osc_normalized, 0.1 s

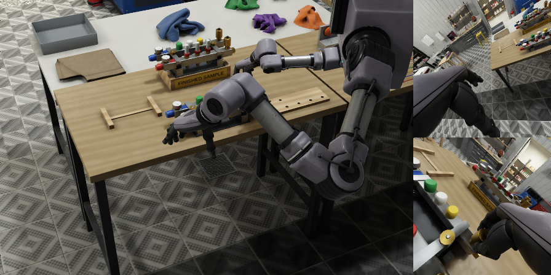R 387 -464 114, 1 1 -100, 75 -66 0, 24, tips 15 28 124, 22 67 125, 5 67 125, -12 43 56, -28 40 51. L 480 400 458, 0 0 -100, -82 57 0, 96, tips 15 12 123, 26 -105 124, 5 -106 125, -16 -106 122, -40 -102 103. Base. Camera 334 1490 1335, 8 -79 -61, -99 -10 -1

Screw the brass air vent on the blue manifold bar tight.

[0.003, -0.001, 0.000, -0.004, -0.007, -0.320, 0.79, 0.000, 0.000, 0.000, 0.000, 0.000, 0.000, 0.000, 0.000, 0.000, 0.000, 0.000, 0.000, 0.000, 0.000, 0.000, 0.000, 0.000, 0.000, 0.000, 0.000, 0.000, -1.00, 0.000, 0.000, 0.000, 0.000, 0.000, 0.000, 0.000, 0.000, 0.000, 0.000, 0.000, 0.000, 0.000, 0.000, 0.000, 0.000, 0.000, 0.000]
